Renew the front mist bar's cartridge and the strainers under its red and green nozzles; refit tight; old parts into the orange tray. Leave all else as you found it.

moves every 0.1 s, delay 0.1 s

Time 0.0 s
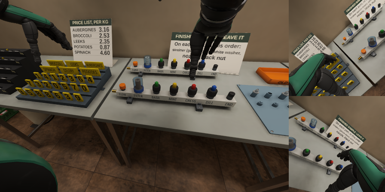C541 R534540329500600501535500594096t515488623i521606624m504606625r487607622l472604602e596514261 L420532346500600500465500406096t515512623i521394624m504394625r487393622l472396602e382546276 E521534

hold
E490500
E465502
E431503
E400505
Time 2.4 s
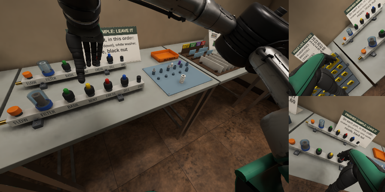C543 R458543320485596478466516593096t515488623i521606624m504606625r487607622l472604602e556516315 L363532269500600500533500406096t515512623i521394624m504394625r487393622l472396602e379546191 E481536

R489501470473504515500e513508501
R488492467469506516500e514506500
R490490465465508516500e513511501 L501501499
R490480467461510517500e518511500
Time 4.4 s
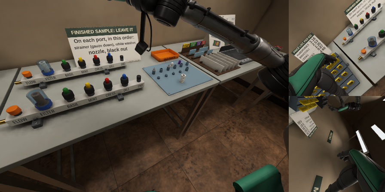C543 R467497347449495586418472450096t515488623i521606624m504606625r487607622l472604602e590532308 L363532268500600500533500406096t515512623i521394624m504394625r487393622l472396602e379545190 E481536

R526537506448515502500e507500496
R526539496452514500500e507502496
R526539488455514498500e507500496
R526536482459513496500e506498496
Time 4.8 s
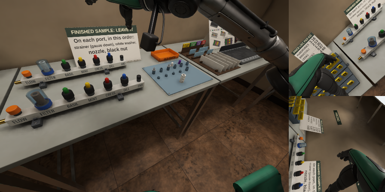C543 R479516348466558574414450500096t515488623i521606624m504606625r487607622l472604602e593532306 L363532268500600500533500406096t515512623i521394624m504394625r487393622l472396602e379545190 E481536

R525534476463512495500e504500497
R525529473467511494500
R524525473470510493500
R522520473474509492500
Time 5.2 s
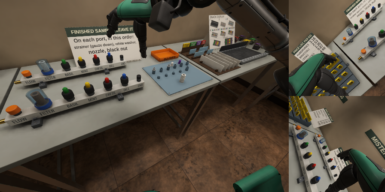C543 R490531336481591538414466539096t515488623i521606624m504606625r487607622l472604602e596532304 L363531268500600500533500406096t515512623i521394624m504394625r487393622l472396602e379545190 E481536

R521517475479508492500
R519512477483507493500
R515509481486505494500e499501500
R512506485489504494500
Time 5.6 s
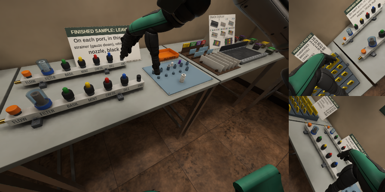C543 R499538324494599510417489555096t515488623i521606624m504606625r487607622l472604602e598531302 L363531268500600500533500406096t515512623i521394624m504394625r487393622l472396602e379545190 E481536

R509505489492503495500
R505502493495502497500
R502501497
hold
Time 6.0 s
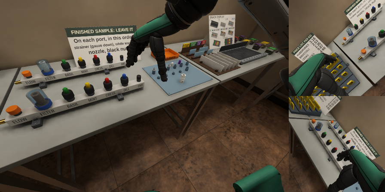C543 R503540320500600500419500559096t515488623i521606624m504606625r487607622l472604602e598531302 L363532268500600500533500406096t515512623i521394624m504394625r487393622l472396602e379545190 E481536

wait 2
L501500500
L502501502500502500500
L504502505500504499500
L507503508500505499500e499502505
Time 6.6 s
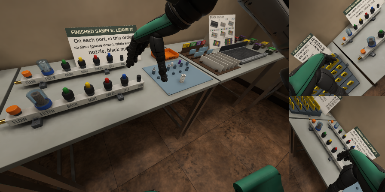C543 R503540320500600500419500559096t515488623i521606624m504606625r487607622l472604602e598531303 L364532269501600500531500405096t515512623i521394624m504394625r487393622l472396602e379545190 E481536

L511504511501507499500e499504508
L514505515501509499500e499505508
L517506517501511498500e499504509
L520506519501512498500e498502513
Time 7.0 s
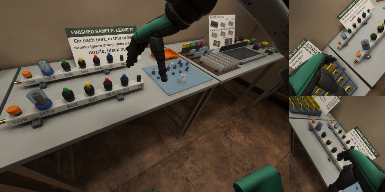C543 R503540320500600500419500559096t515488623i521606624m504606625r487607622l472604602e598531303 L370535276503600501517500402096t515512623i521394624m504394625r487393622l472396602e378546194 E481536

L524505521501514498500e498502513
L527505522502515498500e498502514
L529504522502516499500e498500515
L532504522502517499500e498500517
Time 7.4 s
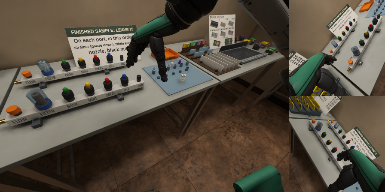C543 R503540320500600500419500559096t515488623i521606624m504606625r487607622l472604602e598531302 L380536284505600501498501400096t515512623i521394624m504394625r487393622l472396602e377546198 E481536

L534502521502517499500e499498518
L535502520502517499500e499495517
L535501518501516500500e499492516
L534502516501516500500e499491516
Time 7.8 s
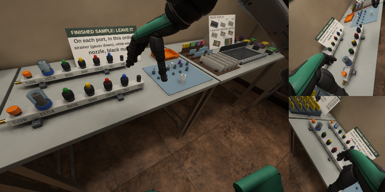C543 R503540320500600500419500559096t515488623i521606624m504606625r487607622l472604602e598531303 L394538293505600502473503404096t515512623i521394624m504394625r487393622l472396602e377545206 E481536

L533501514501515500500e499489513
L531502512500514501500e499489511
L528501509500512501500e500489511
L524501507500511501500e500489508
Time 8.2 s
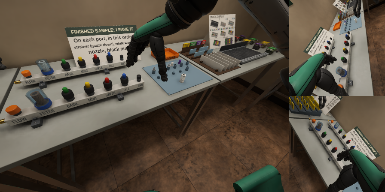C543 R503540320500600500419500559096t515488623i521606624m504606625r487607622l472604602e598531302 L408538299503600501452502412096t515512623i521394624m504394625r487393622l472396602e376540213 E481536

L521502505500509501500e500488506
L517502504500508501500e500492505
L514501503500506501500e501492506
L511501502500505501500e501493505
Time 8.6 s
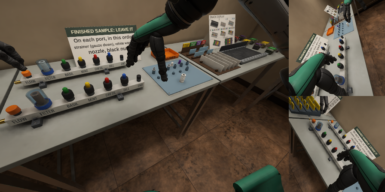C543 R503540320500600500419500559096t515488623i521606624m504606625r487607622l472604602e598531302 L417538302501600500440501420096t515512623i521394624m504394625r487393622l472396602e376535216 E481536

L507501501500503501500e500496501
L503501500e500497500
L501500500500501500500
R500499500
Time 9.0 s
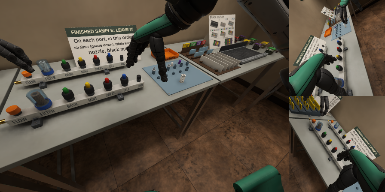C543 R503540320500600500419500559096t515488623i521606624m504606625r487607622l472604602e598531302 L419539302500600500437500422096t515512623i521394624m504394625r487393622l472396602e377534218 E481536

hold
L500499500
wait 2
B502498503
B507492510
B514484521
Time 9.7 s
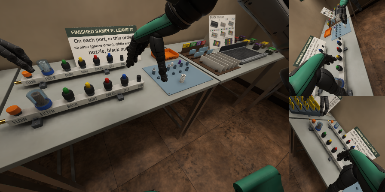C543 R503540320500600500419500559096t515488623i521606624m504606625r487607622l472604602e598531303 L419539302500600500437500422096t515512623i521394624m504394625r487393622l472396602e377534218 E481536

B522476532
B529469541
B534464547
B538461552
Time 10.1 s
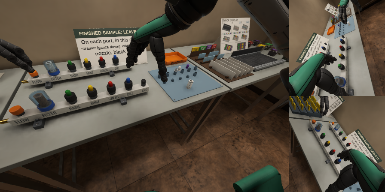C543 R503540320500600500419500559096t515488623i521606624m504606625r487607622l472604602e598531303 L419539302500600500437500422096t515512623i521394624m504394625r487393622l472396602e377534218 E481535

B539460555
B539461555
B537463552
B533466547
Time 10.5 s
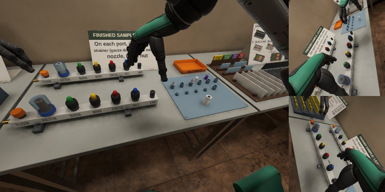C543 R503540320500600500419500559096t515488623i521606624m504606625r487607622l472604602e598531302 L419539302500600500437500422096t515512623i521394624m504394625r487393622l472396602e376534218 E481536

B527471539
B521477530
B514485520
B506494509
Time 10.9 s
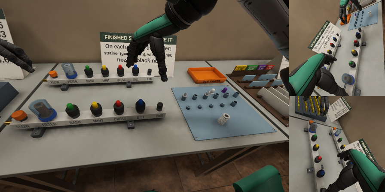C544 R503540320500600500419500559096t515488623i521606624m504606625r487607622l472604602e598531302 L419539302500600500437500422096t515512623i521394624m504394625r487393622l472396602e376533217 E481536

hold
hold
hold
hold
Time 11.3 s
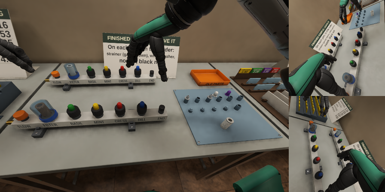C543 R503540320500600500419500559096t515488623i521606624m504606625r487607622l472604602e598531303 L419539302500600500437500422096t515512623i521394624m504394625r487393622l472396602e377534218 E481536

hold
hold
hold
hold
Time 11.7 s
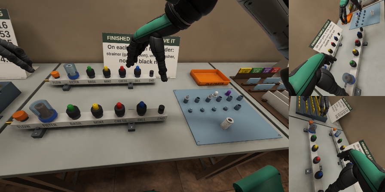C543 R503540320500600500419500559096t515488623i521606624m504606625r487607622l472604602e598531302 L419539302500600500437500422096t515512623i521394624m504394625r487393622l472396602e376533217 E481536

hold
Li501500500r500507501l500501501
Li502500500m501500500r500533498l502518507
Lm502500500r502561474l505549500
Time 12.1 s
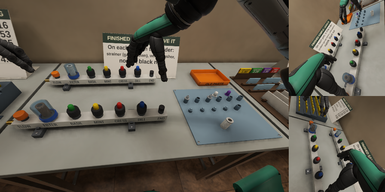C543 R503540320500600500419500559096t515488623i521606624m504606625r487607622l472604602e598531302 L419539302500600500437500422096t515512623i521394624m504394625r487395622l472396602e377534218 E481536

Li502500500r502555453l507563474
Lr504531452l505544454
Lr502506471l503515461
Lr500501488l501501482
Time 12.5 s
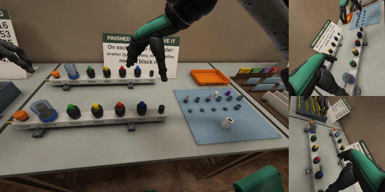C543 R503540320500600500419500559096t515488623i521606624m504606625r487607622l472604602e598531303 L419539302500600500437500422096t515512623i524395624m506394625r490459579l478461581e377534218 E481536

Lr500500494l501500493
Ll501500496
Ri501500500r500494501l500499501
Ri502500500m501500500r500467498l502482507
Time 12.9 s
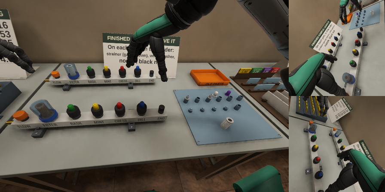C543 R503540320500600500419500559096t515488623i521606624m504606625r487607622l472604602e598531302 L419539302500600500437500422096t515512623i524395624m506394625r490460566l479461560e377534218 E481536

Rm502500500r502438474l505451500
Ri502500500r502444453l507437474
Rr503469452l505456454
Rl503484459
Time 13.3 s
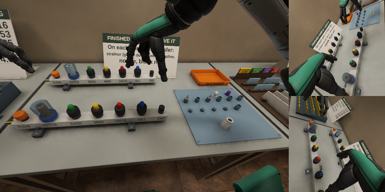C543 R503540320500600500419500559096t515488623i523605624m506606625r490542587l477544592e598531302 L419539302500600500437500422096t515512623i524395624m506394625r490460566l479461560e377534218 E481536

Rl500500480
Rl501500496
R500504499t500505501i500492501m500495500r500501496l501500497 L500501500500503500500t500495501i500508501m500505500
R500512499t500510501i500486501m500489500 L500502501500510500500t500490501i500514501m500511500
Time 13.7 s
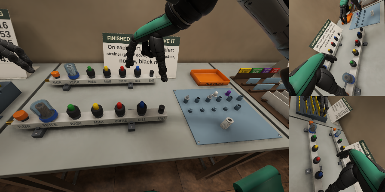C543 R503540320500600500419500559096t515488623i524605624m506606625r490539570l478539562e598531302 L419539302500600500437500422096t515512623i524395624m506394625r490460566l479461560e377534218 E481536

R500522498t500511501i500486501m500488500 L500504503500519500500t500489501i500514500m500512500
R500532497t500513500i500489500m500488500 L500506504500529500500t500487500i500511500m500512500
R500534497t500512500i500489500m500488500 L499508505500536500500t500488500i500512500m500512500
R500527498t500513500i500489500m500488500 L499509506500539500500t500487500i500506500m500512500
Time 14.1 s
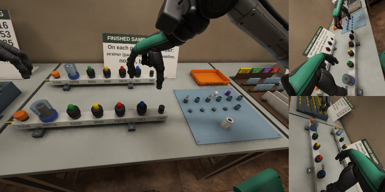C543 R503549319500600500419500559076t515500624i524590626m506594625r490540567l479539559e601534301 L419541303500600500418500442076t515500624i524411625m506407625r490460566l479461560e378535223 E481536

R499517499t500513500i500489500m500488500 L499509505500541500500t500494500i500505500m500506500
R500507499t500510500i500495500m501490500 L499509505501541500500t500495500i500503500m500505500e514500535
Rt500503500i500496500m501495500 L500508505501539501500t500497500m500502500e514494531
Rt500502500m500497500 L500507504500536501500t501483498i499509499m500509498r500500498l500500498e513487525
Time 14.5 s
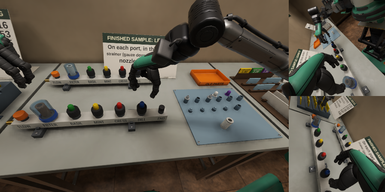C543 R502558319500600500419500559047t515515624i524577626m506579625r490540567l479539559e603537299 L419545306501600500400501499056t515489624i524419625m506417625r490460566l479461560e382537237 E481536

Rt500506499i500495499m500496499r500500499 L500507504500533501500t500499500i500501500m500501500r500500501l500500499e511477519
Rt500502500i500499500m500499500 L500507504500531500500t500502500r500500501e509463510
Ri500501500 L499507504500531500500l500500501e512454508
R500500500e500500500 L498507504501530500500i500498500m500499500e517450509
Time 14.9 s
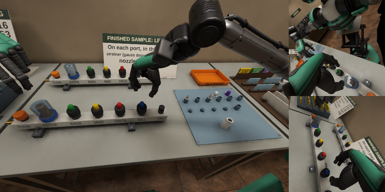C543 R503557319500600500419500559039t515520624i524573625m506574625r490540566l479539559e603537299 L419548307500600500412500548047t515483624i524422625m506421625r490460566l479461559e387527246 E481536

Re501497499 L498507504501531500500e524449510
L498508503500532500500e531452512
L497509503500533501500e533461513
L497513503501534501500e529474513
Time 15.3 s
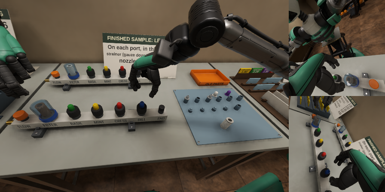C543 R503558319500600500419500559042t515518624i524575625m507575625r490540566l479539559e603536299 L419551309501600500444500583051t515486624i524420625m506420625r490460566l478461560e397506251 E481536

L498520503500530500500
L499526502500522500500e501511509
L499526501500513500500e495515506
L499522500
